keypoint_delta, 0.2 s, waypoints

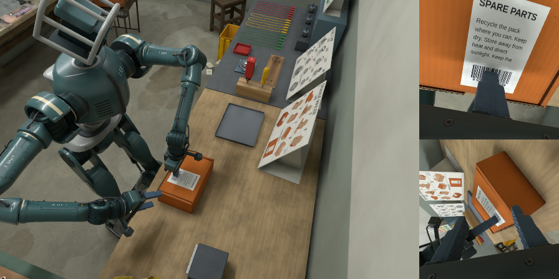R -152 955 510, 71 50 50, -50 85 -16, 60. L -87 1008 659, -6 100 -3, -36 -5 -93, 0. Base. Camera 1100, 4 77 64, 100 -5 0

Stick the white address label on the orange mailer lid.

R502501498500500500500500500 L501513499496499502496499502 B500500500
